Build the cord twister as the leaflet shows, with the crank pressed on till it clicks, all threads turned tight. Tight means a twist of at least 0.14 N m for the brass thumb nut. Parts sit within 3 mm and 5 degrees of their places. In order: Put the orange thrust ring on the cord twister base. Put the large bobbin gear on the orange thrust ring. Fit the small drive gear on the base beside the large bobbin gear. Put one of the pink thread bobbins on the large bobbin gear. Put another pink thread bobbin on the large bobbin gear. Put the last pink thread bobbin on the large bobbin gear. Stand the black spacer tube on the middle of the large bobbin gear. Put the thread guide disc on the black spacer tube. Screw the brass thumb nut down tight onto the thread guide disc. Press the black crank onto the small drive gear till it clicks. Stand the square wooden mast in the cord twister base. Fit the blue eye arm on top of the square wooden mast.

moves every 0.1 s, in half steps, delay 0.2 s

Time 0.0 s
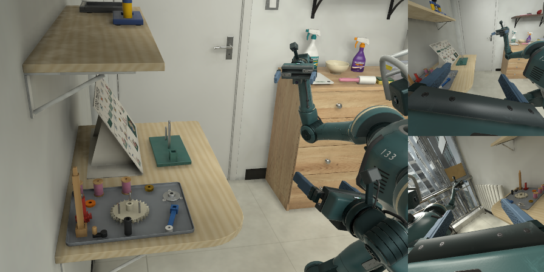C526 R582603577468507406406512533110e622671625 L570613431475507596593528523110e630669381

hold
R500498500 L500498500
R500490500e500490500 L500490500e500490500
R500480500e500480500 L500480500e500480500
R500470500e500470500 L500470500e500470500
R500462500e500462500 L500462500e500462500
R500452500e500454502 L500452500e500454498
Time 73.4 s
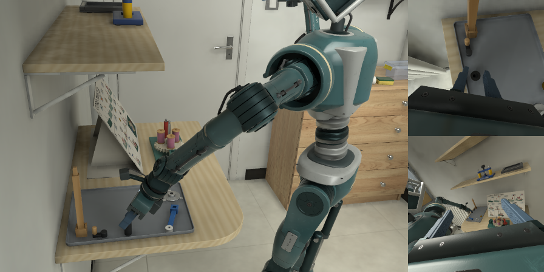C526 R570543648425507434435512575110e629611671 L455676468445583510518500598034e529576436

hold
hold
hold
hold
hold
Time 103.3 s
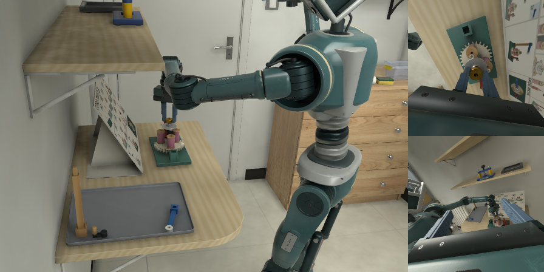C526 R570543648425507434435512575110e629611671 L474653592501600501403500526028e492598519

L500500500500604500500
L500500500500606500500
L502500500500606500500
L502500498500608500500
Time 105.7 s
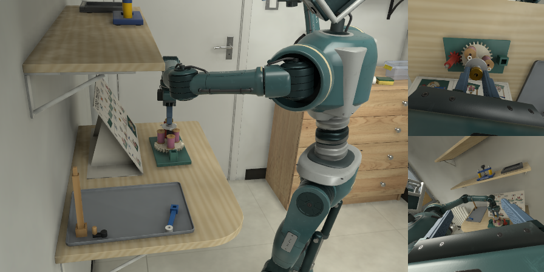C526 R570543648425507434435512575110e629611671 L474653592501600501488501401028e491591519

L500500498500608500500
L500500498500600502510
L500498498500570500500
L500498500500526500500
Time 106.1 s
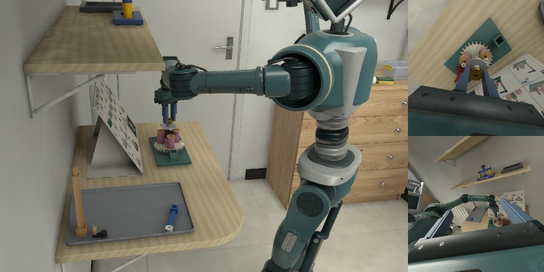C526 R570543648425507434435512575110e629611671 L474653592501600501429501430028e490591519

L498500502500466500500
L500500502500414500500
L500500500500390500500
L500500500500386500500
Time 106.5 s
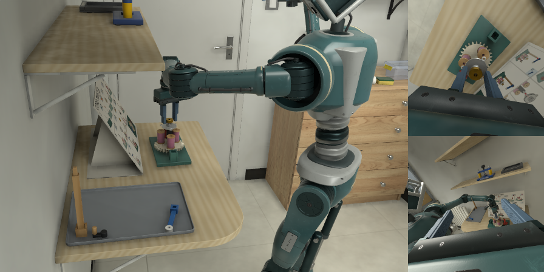C526 R570543648425507434435512575110e629611671 L474653592501600501435501424038e490591519

L500500500500386500500
L500500500500386498500
L500500500500384498500
L500500500500384500500
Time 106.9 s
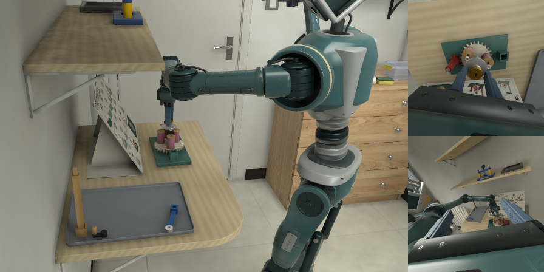C526 R570543648425507434435512575110e629611671 L474653592501600501512500401038e491592519

L500500500500386500500
L502500500500386500500
L500500500500386500500
L500500500500386500500
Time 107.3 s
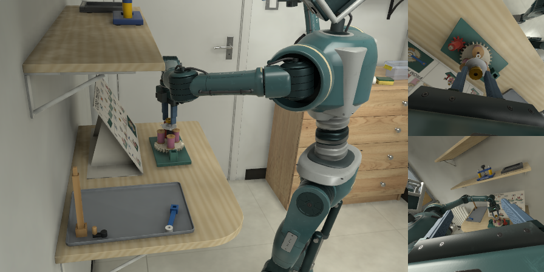C526 R570543648425507434435512575110e629611671 L474653592501600501582499443038e491593519

L500500500500384500500
L500500500500384500500
L500500500500386500500
L500500500500386500500
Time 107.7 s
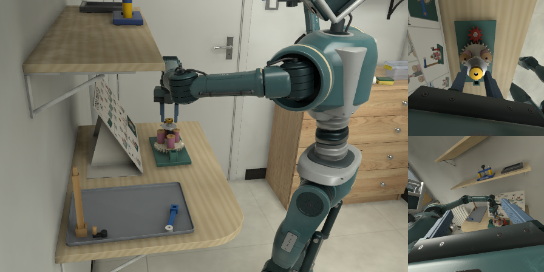C526 R570543648425507434435512575110e629611671 L474653592501600501599499512038e491594519

L500500500500384500500
L500500500500384500500e500500500
L500502500500386500500
L500500500500386500500
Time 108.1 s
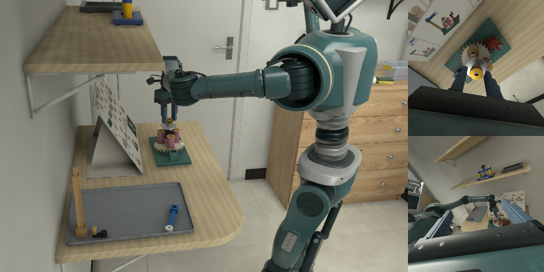C526 R570543648425507434435512575110e629611671 L474653592501600501548499587038e491595519

L500500500500386500500
L500500500500386500500
L500500500500384500500
L502500500500386500500
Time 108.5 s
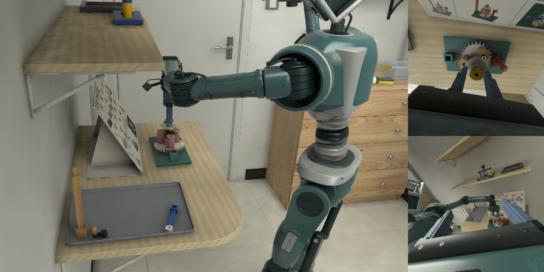C526 R570543648425507434435512575110e629611671 L474653592501600501468500595038e491597519

L500500500500386500500
L500500500500392498485
L500500500500426498500
L500500502500464500500
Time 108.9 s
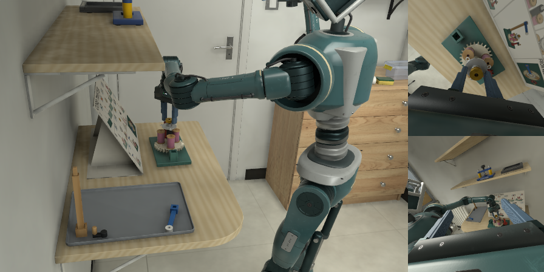C526 R570543648425507434435512575110e629611671 L474653592501600500413500549038e492598519

hold
hold
L500500500500500500500
hold
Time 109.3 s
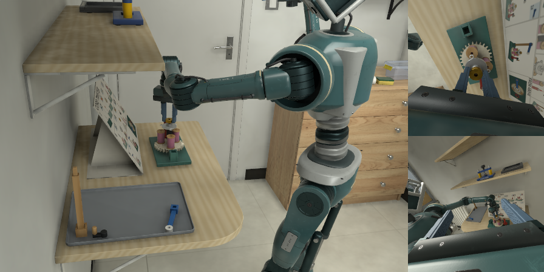C526 R570543648425507434435512575110e629611671 L474653592501600500403501526028e492599519

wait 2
L502500500500546500500
L502502500500592500500
L502502500500614500500
L502502500500616500500
L502502500500616500500
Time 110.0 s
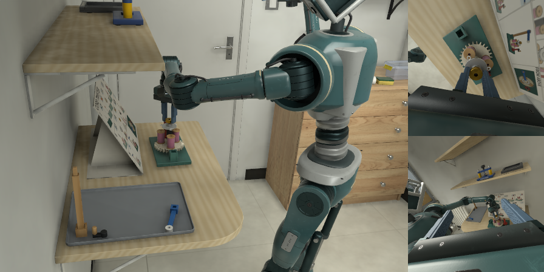C526 R570543648425507434435512575110e629611671 L474653592501600500422501563028e492598519

L502500500500616500500
L502500500500616500500
L502500498500616500500
L502500498500616500500
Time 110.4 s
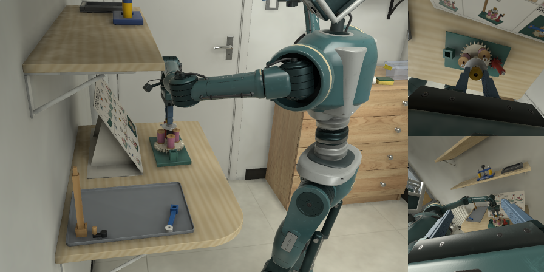C526 R570543648425507434435512575110e629611671 L474653592501600500495500600028e491596519

L502500498500616500500
L502500498500616500500
L502502498500616500500
L502502498500616500500
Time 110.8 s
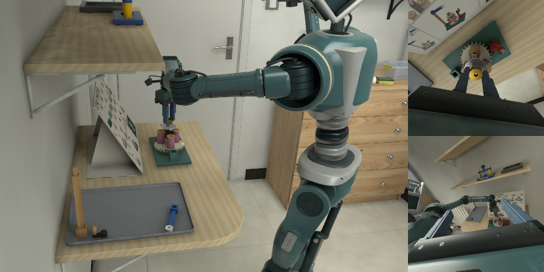C526 R570543648425507434435512575110e629611671 L474653592501600500570499571028e491595519

L500502496500616500500
L500500496500616500500
L500500496500616500500
L500500496500616500500
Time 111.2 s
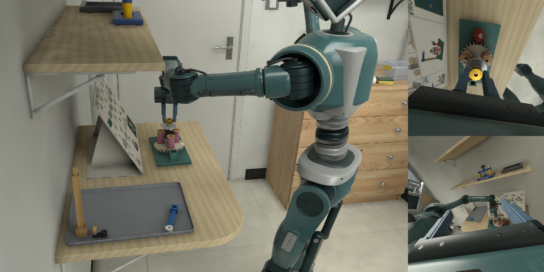C526 R570543648425507434435512575110e629611671 L474653592501600501600499495028e491593519

L500500496500616500500
L500500498500616502500
L498500498500616502500
L498500498500614500500
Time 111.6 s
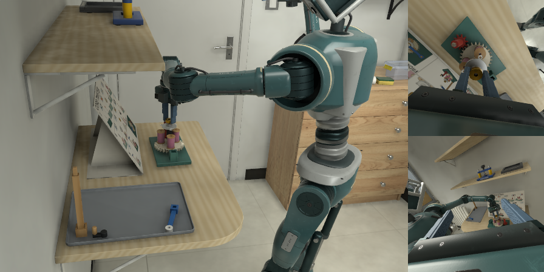C526 R570543648425507434435512575110e629611671 L474653592501600501563500423028e491592519

L498500498500614500500
L498500498500616502500
L498500498500616502500
L498500498500614500500
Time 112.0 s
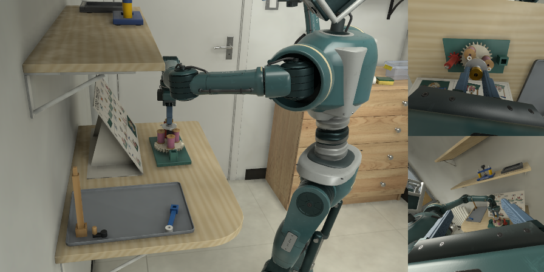C526 R570543648425507434435512575110e629611671 L474653592501600501496501400028e491592519

L498500500500608500510
L498500500500574502500
L500500500500528500500
L502500500500466500500
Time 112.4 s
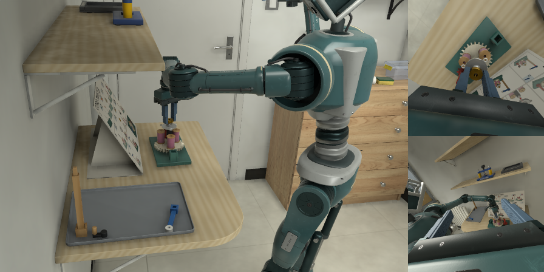C526 R570543648425507434435512575110e629611671 L474653592501600501419501441035e490591519

L500500500500414500500
L500502500500390500500
L500502500500386500500
L502500500500386500500
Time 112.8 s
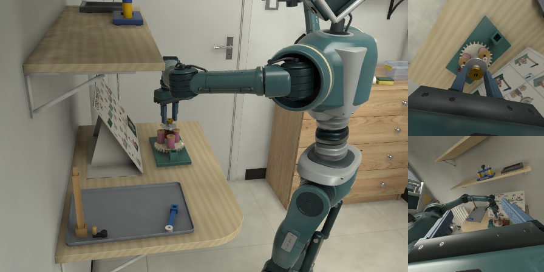C526 R570543648425507434435512575110e629611671 L474653592501600501443501418038e491591519

L500498500500384498500
L500500500502384498500
L500500500500386500500
L500500500500386500500
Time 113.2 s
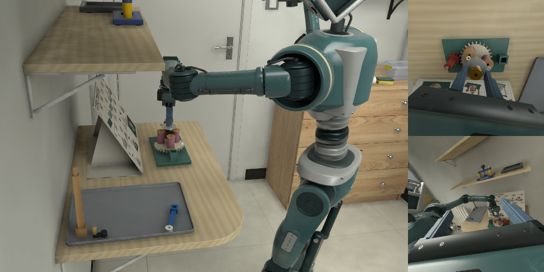C526 R570543648425507434435512575110e629611671 L474653592501600500523500403038e491593519

L500500502500386500500
L500500500500386500500
L500500500500384500500
L500500500500384500500e500498500
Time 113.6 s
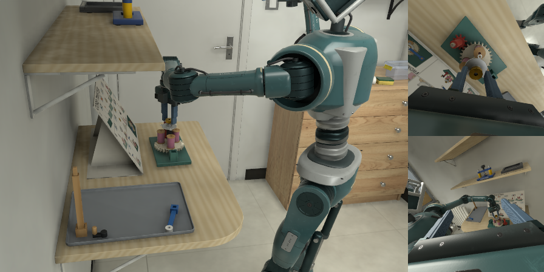C526 R570543648425507434435512575110e629611671 L474653592501600501588499452038e491594519

L500500500500386500500
L500500500500386500500
L500500500500386500500
L500500500500386500500
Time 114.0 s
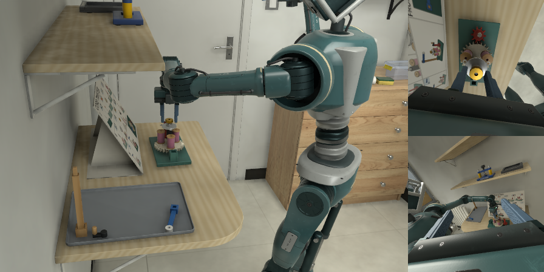C526 R570543648425507434435512575110e629611671 L474653592501600501597499523038e491594519

L500500500500384500500
L502500500500384500500
L500500500500386500500
L500502500500386500500
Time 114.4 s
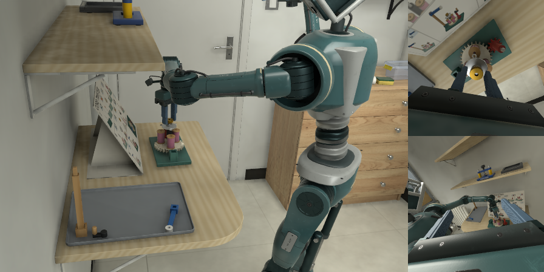C526 R570543648425507434435512575110e629611671 L474653592501600501539499592038e491596519

L500500500500386500500
L500500500500386500500
L500500500500386500500
L500500500500384500500
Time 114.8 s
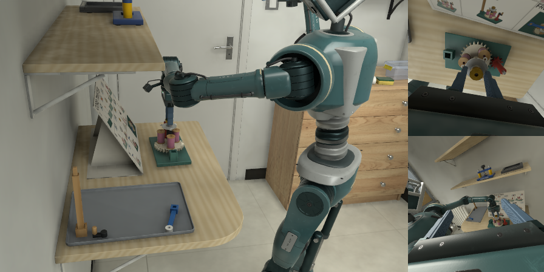C526 R570543648425507434435512575110e629611671 L474653592501600500458500591038e492597519

L500500500500392500485
L500500500500426500500
L500500500500464500500
L502500500500488500500
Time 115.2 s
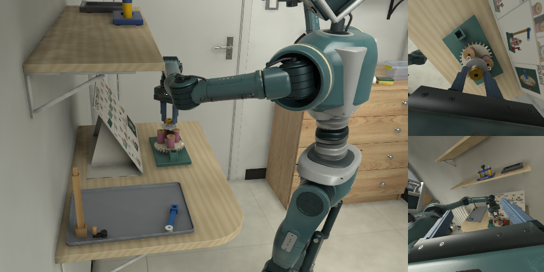C526 R570543648425507434435512575110e629611671 L474653592501600500406500535032e492599519

hold
hold
hold
hold
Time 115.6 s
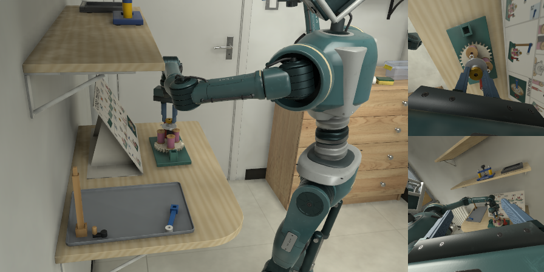C526 R570543648425507434435512575110e629611671 L474653592500600500403500525028e492599519

hold
L500500500500544500500
L500500500500586500500
L502500500500606500500
L502500500500606500500
L502500500500606500500
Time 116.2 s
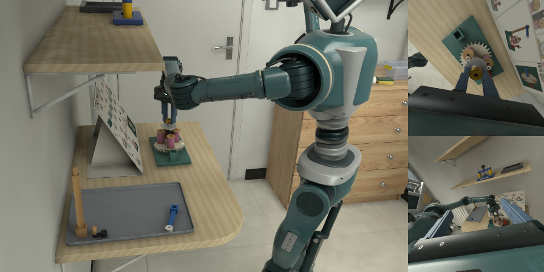C526 R570543648425507434435512575110e629611671 L474653592501600501427500569028e492598519

L502500500500608500500
L502500500500608500500
L502500498500606500500
L502500498500606500500
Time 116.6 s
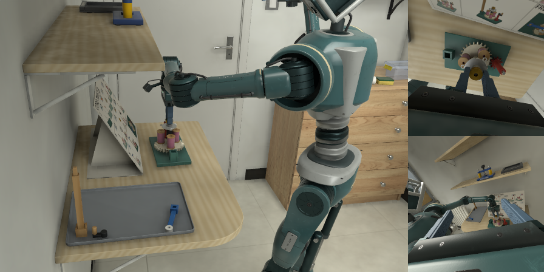C526 R570543648425507434435512575110e629611671 L474653592501600501496499600028e491596519

L502500498500606500500
L502500498500606500500
L502500498500606500500
L502500498500606500500
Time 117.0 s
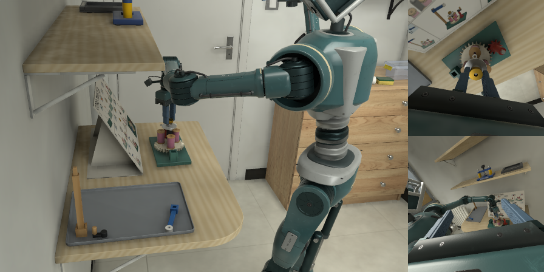C526 R570543648425507434435512575110e629611671 L474653592501600501560499580028e491595519

L502500498500608500500
L500500498500606502500
L500500496500608502500
L500500496500608502500
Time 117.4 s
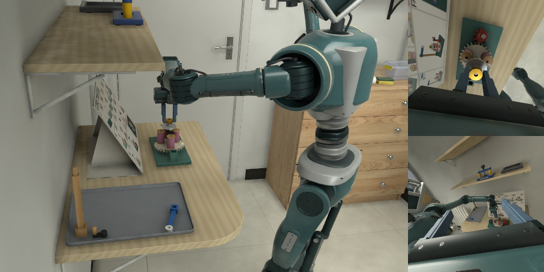C526 R570543648425507434435512575110e629611671 L474653592501600501600499506028e491594519

L500500496498606502500
L500500498498606502500
L500500498500606500500
L500500498500606500500
